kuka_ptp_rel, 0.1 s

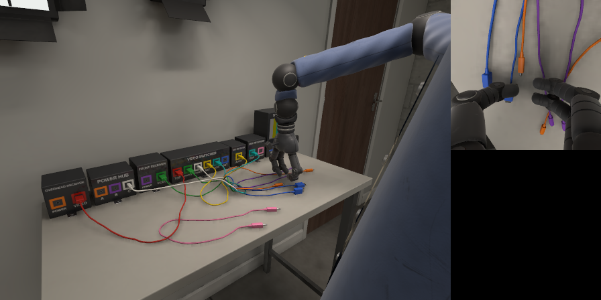R joints 115 58 -125 120 -78 2 163, 622 -421 31, -3 -10 -100, 96 -26 0, 22, tips 0 -23 159, 15 21 160, -15 22 160. Torso joints 660. Base. Camera 82 250 423, 77 -55 -33, -58 -81 0

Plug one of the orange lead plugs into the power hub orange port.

PTP_REL {A1 -0.75, A2 -0.06, A3 -0.05, A4 -0.05, A5 0.46, A6 -0.63, A7 0.08}
GRIP(21.9)
